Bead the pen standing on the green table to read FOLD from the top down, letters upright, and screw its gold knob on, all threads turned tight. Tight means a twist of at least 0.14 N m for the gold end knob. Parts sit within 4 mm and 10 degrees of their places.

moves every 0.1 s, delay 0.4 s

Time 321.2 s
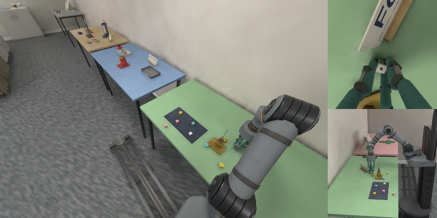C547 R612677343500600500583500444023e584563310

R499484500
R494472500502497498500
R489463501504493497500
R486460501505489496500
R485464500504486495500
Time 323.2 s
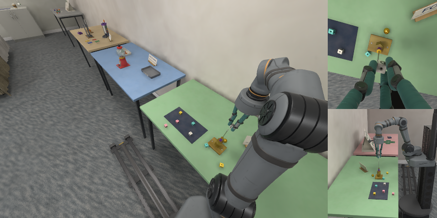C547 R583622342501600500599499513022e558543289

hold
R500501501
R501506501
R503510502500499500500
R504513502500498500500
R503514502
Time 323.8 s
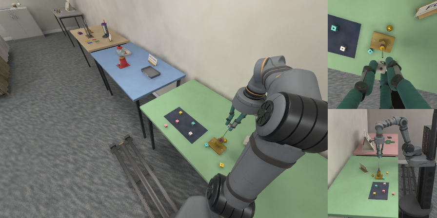C547 R580623342500600500599500513022e557543289

R501511501
R500508501
R500509500
R500512499
R500517500
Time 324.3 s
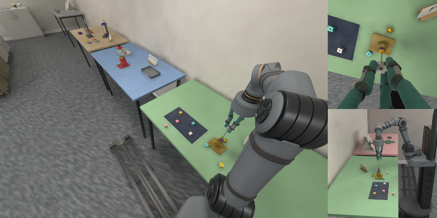C547 R581629343500600499599500515022e558543291

R500522500
R500524501
R500524500
R500523500
R500520500
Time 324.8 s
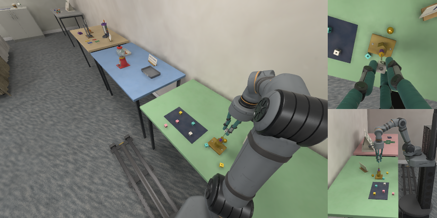C547 R582636343500600499599500515022e558544292

R500515500
R500509500
R500504499
R500501500
hold
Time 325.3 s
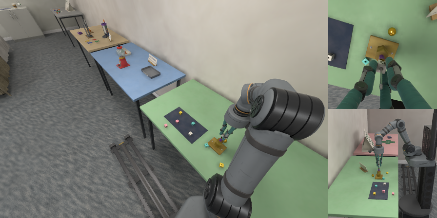C547 R582649343500600500599500515022e560546297

hold
R500500500500499500517
hold
R500500500500500500500
hold
hold
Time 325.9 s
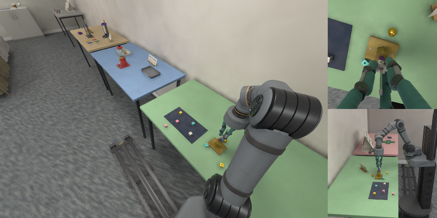C547 R581650343500600500599500515022e560547298

hold
R500496500
R500490500
R500478500
R500465500
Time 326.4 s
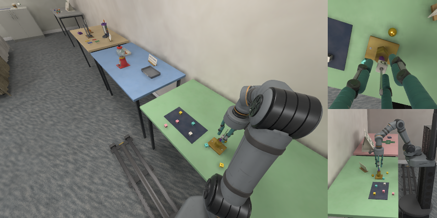C547 R581650343500600500599500516039e560547298

R500456500
R500452499
R495456500500495500500
R487467500501489499500
R482483501502485499500
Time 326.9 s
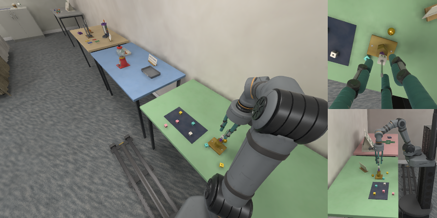C547 R581638344500600500599500516039e558545294

R482501501502483499500
R486513501501483499500
R489518500501483499500
R491518500501483499500
R492517500501483499500
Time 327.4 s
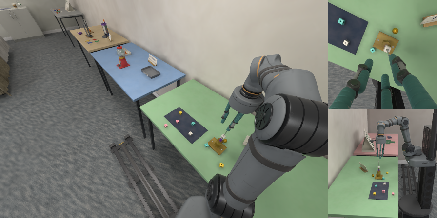C547 R576621344501600503595498532039e555542287

R493518500501483499500
R494518500500483499500
R495518500500483499500
R495519501500483499500
R496519500500483500500
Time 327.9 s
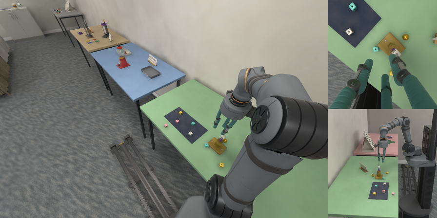C547 R570631344502600505579495561039e552541285

R496519500499484500500
R497519500499484499500
R496519500499483499500
R497519500499483500500
R498519500499483500500
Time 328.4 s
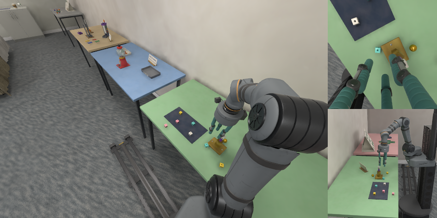C547 R567642344502600505553495585039e553542289

R498520500498483500500
R497524499498483501500
R498527499498485501500
R499530500498489501500
R499527500499493500500
